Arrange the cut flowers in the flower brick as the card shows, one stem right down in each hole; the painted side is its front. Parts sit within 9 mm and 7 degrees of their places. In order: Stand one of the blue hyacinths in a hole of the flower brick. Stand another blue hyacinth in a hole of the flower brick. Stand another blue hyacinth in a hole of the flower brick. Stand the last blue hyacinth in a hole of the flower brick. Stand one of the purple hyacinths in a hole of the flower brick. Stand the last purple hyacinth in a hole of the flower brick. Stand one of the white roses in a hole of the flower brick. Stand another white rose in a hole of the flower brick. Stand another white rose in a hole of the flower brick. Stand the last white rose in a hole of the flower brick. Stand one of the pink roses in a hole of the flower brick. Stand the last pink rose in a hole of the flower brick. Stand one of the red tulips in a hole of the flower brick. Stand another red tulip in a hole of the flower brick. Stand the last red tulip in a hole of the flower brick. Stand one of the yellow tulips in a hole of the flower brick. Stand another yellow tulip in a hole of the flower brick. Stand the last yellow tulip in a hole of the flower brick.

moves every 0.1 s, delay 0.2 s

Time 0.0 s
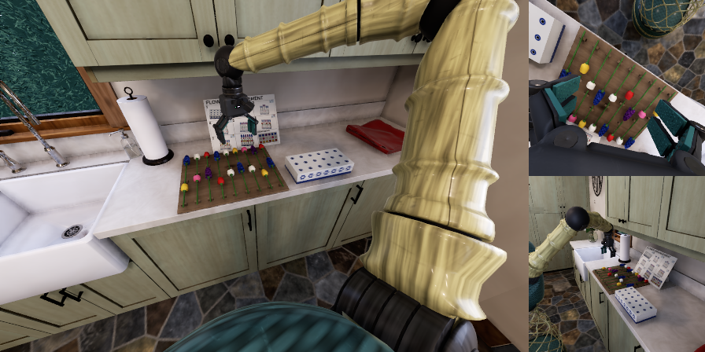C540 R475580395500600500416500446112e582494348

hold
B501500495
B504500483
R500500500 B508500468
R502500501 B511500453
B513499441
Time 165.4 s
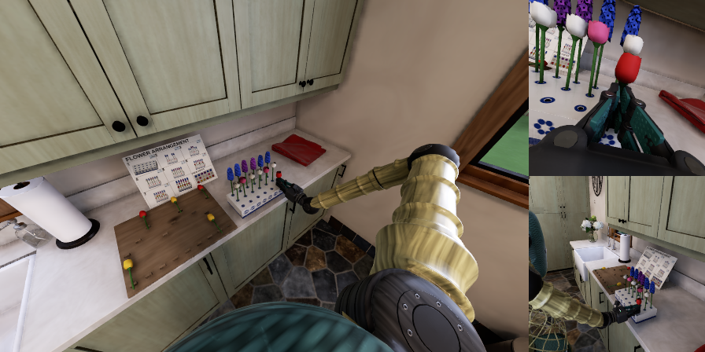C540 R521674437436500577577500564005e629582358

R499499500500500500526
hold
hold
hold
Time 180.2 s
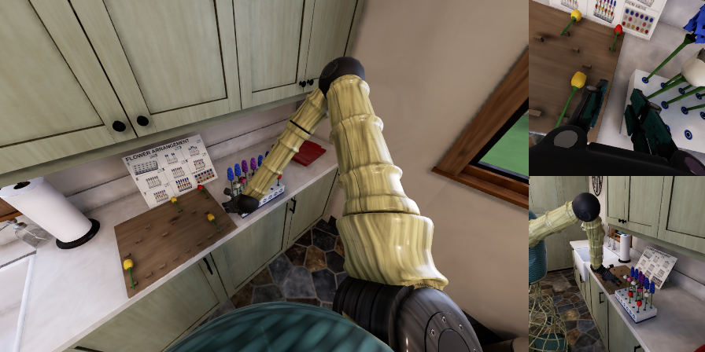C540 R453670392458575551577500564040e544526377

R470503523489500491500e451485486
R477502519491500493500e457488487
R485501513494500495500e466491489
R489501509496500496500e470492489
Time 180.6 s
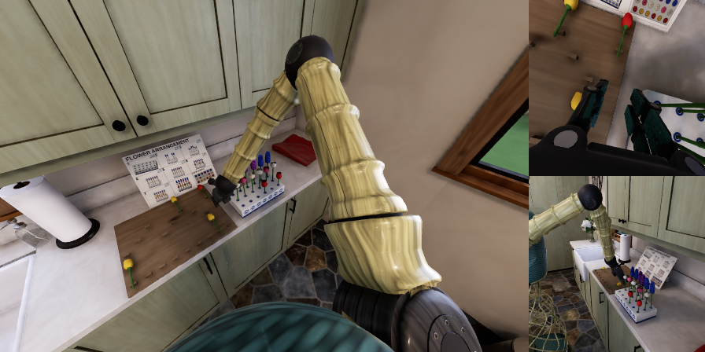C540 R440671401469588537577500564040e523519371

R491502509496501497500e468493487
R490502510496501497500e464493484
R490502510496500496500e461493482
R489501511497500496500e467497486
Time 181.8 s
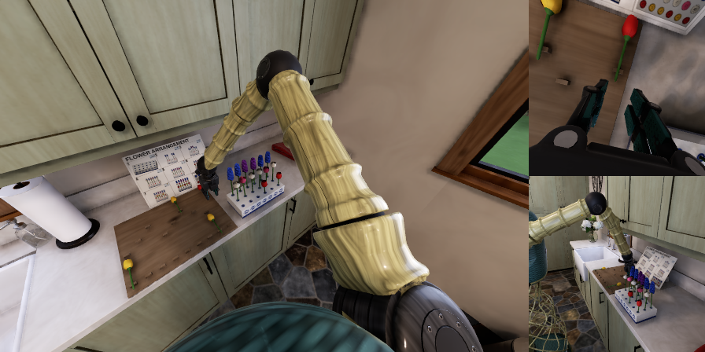C540 R423674419487598517577500564040e510531375

R472508531489500491500e483558513
R478505524492500493500e479545505
R485502514495500496500e481528500
R491500506498500498500
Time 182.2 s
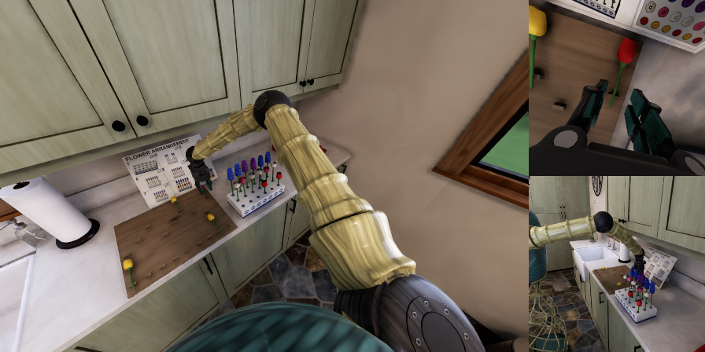C540 R413677429498600502577500564040e504555379

R496500502
hold
hold
hold
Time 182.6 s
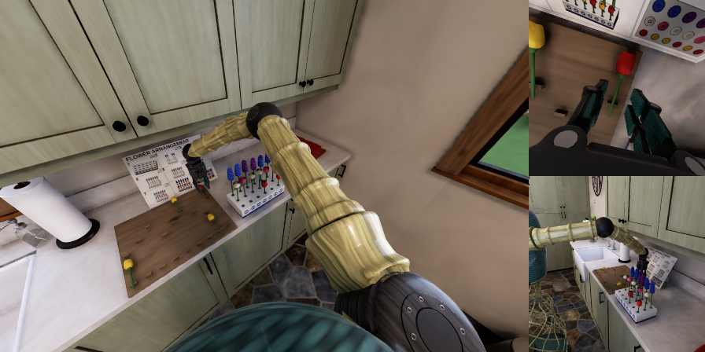C540 R410678431500600500577500564040e500559379

R499506500500500500482
R498514501
R498520501
R499521501
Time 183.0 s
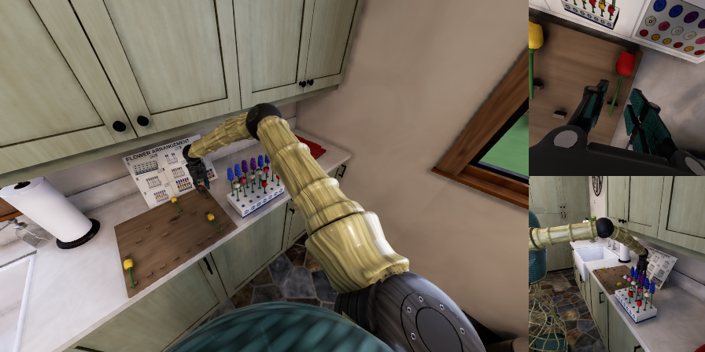C540 R410682432500600500577500564022e499561380

R499516500
R500511499
R500505500
hold
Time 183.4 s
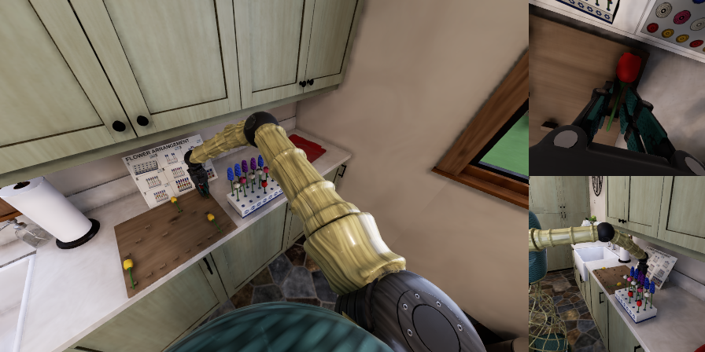C540 R410688432500600500577500564022e498567380

hold
R500500499500500500478
hold
hold
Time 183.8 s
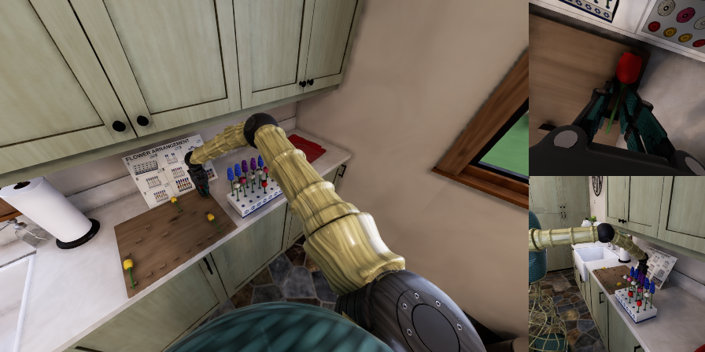C540 R410689432500600500577500564016e498567380

hold
R500499500
R500497500
R500492500502500502500
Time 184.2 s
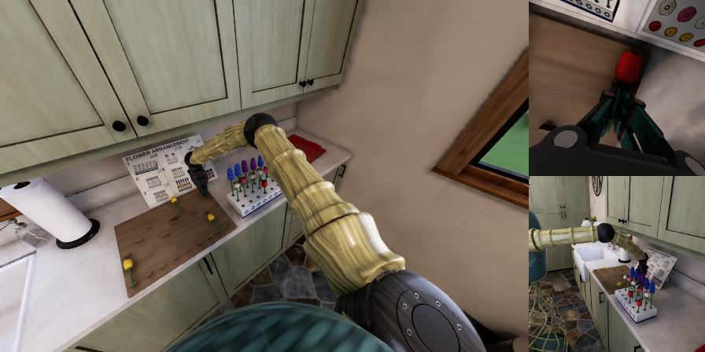C540 R410689432500600500577500564005e498567380

R501481499507500505500
R501471499511500509500
R501469497513500511500e517453496
R502474497512500510500e512457493
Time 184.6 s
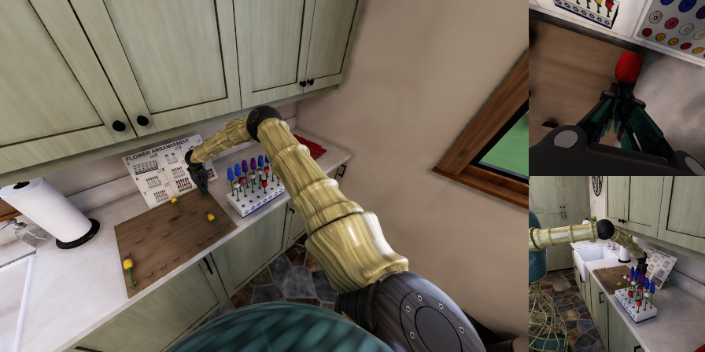C540 R410682432493599509577500564005e503556379

R501485498507499506500e505475495
R500495499
hold
hold
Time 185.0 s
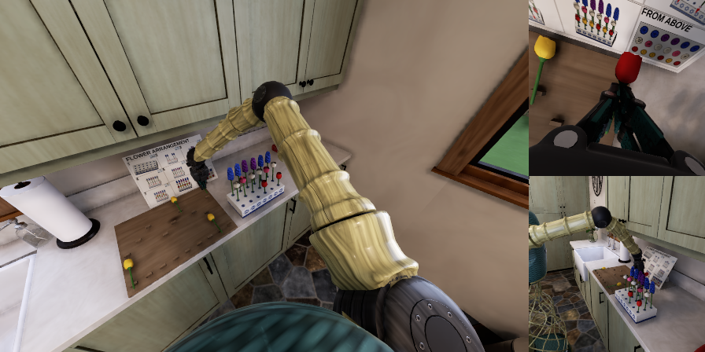C540 R410674431483596521576500565005e506544378

hold
hold
R504498495502500502500
R509497491504500504500
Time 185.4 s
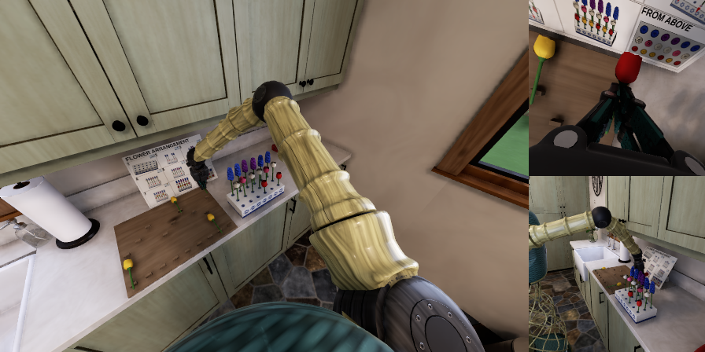C540 R410674431483596520576500565005e506544378

R515493485507500506500
R520491479509500507500
R519491480508500506500
R513493485506500504500e465464467
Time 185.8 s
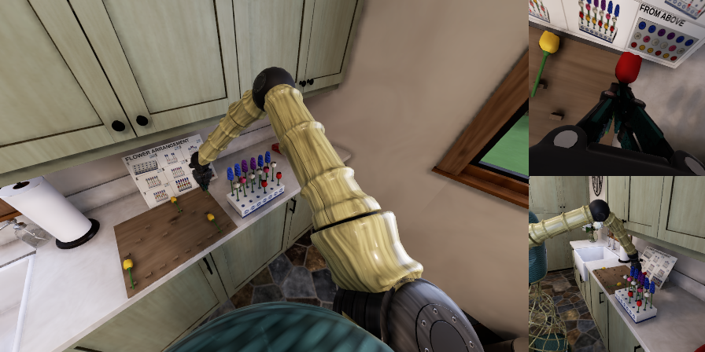C540 R416672425474592530576500565005e504530371

R510497490503501502500e478479479
R511499492502501501500e507493499
R510499493503500502500e529501513
R509498492503500504500e535506517
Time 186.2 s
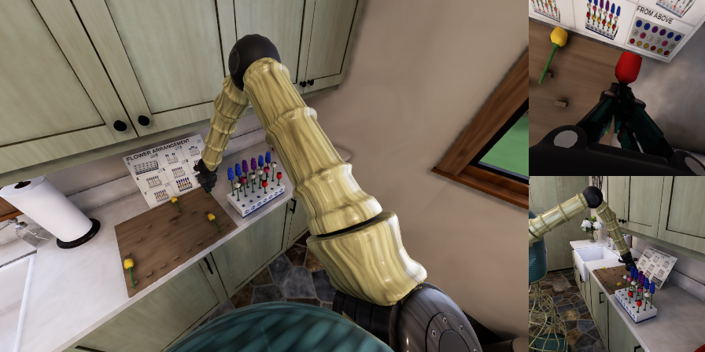C540 R423670420471589536577499564005e498519364

R506496491503500504500e536507517
R505497491504500503500e533508515
R508497491504500503500e532508514
R516496485506500505500e544512517
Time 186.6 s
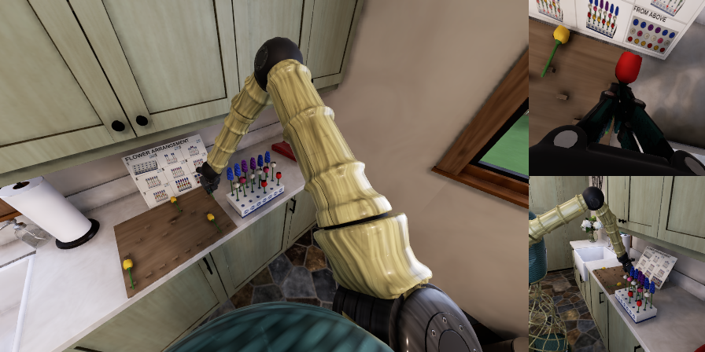C540 R425669416466585540577500564005e511521370

R523493479509500507500e551512516
R526492475511499509500e553515515
R528491472512499511500e558523516
R531492470513500512500e563532516
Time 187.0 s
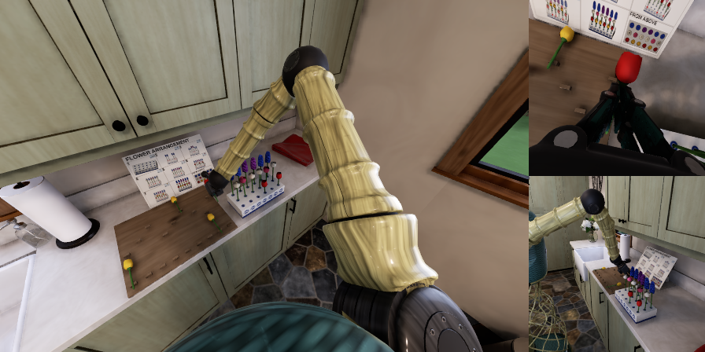C540 R434666408459576550577499564005e531526376

R533493471514500512500e560537514
R535493473515500512500e554539511
R534494476515500512500e549540508
R533496480515500513500e551546506
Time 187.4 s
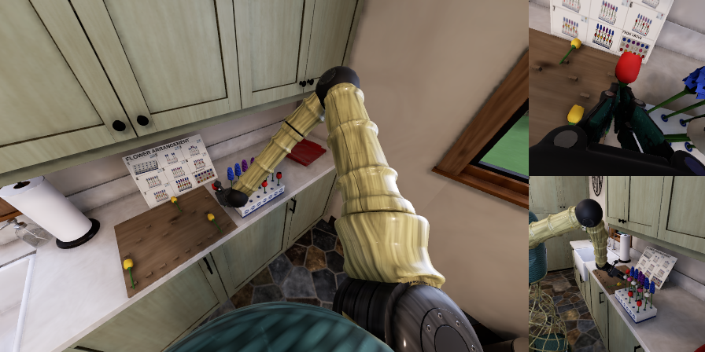C540 R448662396447556564577500564005e556540382

R532497488515500513500e548546503
R531499498515500512500
R528502506515500512500
R525503510515500512500
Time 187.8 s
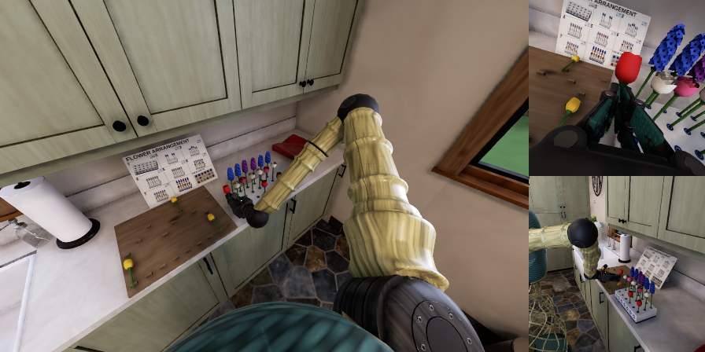C540 R463660391438527574577501564005e576558383

R520504511514500510500
R516504511512500508500
R510504508508500506500
R506504505505500503500
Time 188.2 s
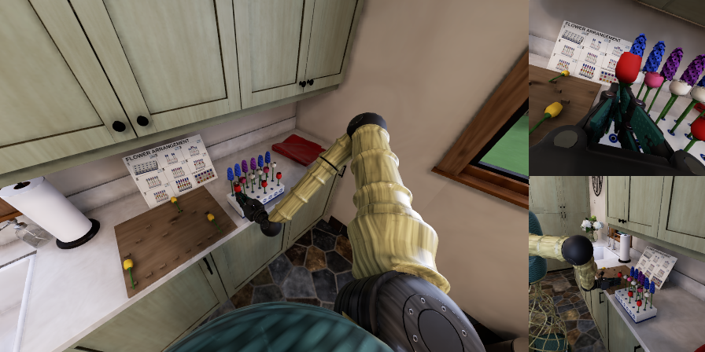C540 R471661395436505577577500564005e584570382

R502502502502500501500
hold
hold
hold
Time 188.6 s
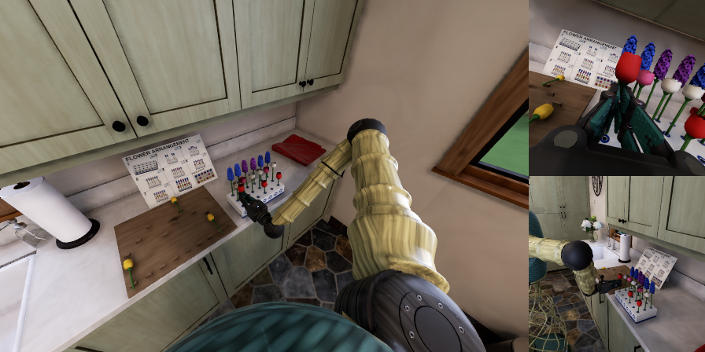C540 R473662397436500577577500564005e585572382

hold
R500500500
R500500500
R499500500
R499500500
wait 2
R500503499
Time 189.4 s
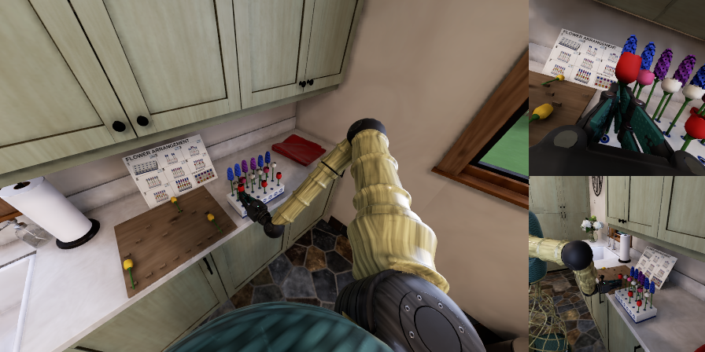C540 R473662397436500577577500564005e585572382

R500506499
R500509499
R500512499
R500516499
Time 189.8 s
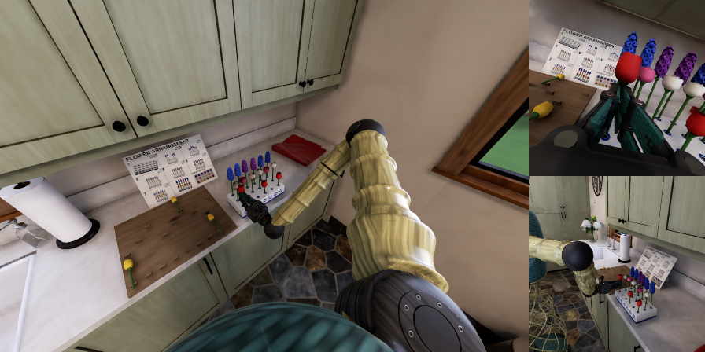C540 R473664397436500577577500564005e584574383

R499519500
R499518500
R500514500
R500507499
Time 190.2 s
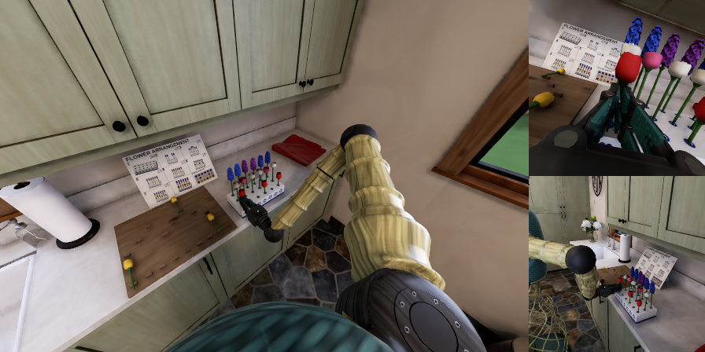C540 R473672397436500577577500564005e580579384

hold
hold
hold
R500500500500500500526
hold
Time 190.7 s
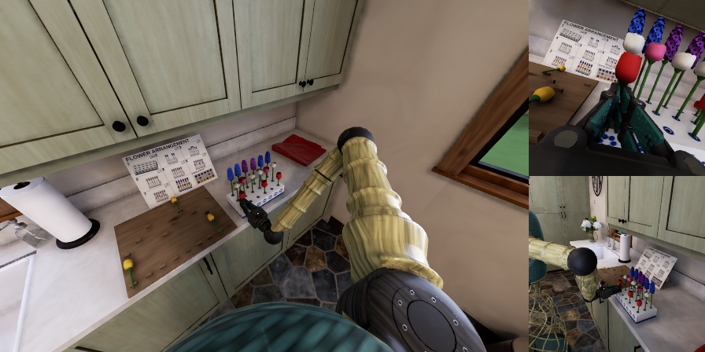C540 R473674397436500577577500564005e580581384

hold
hold
hold
hold
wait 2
